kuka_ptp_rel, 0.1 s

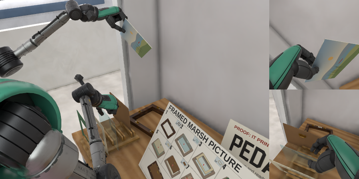R joints 23 13 -38 111 -5 -88 79, 496 -30 176, 21 35 -91, 86 -51 0, 24, tips 15 27 124, 24 66 125, 6 66 125, -10 40 66, -21 39 60. L joints 83 13 -53 73 44 -53 22, 663 -62 504, 49 -27 -83, -70 44 -56, 0, tips 15 -39 124, 24 -51 125, 6 -51 125, -10 -42 56, -22 -42 51. Torso joints 386. Base. Camera -153 -583 714, 76 46 -46, 48 -87 -8

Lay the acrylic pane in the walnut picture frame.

R: PTP_REL {A1 -0.43, A2 -0.02, A3 -0.27, A4 -0.67, A5 -0.41, A6 0.95, A7 0.35}
R: GRIP(15.4)
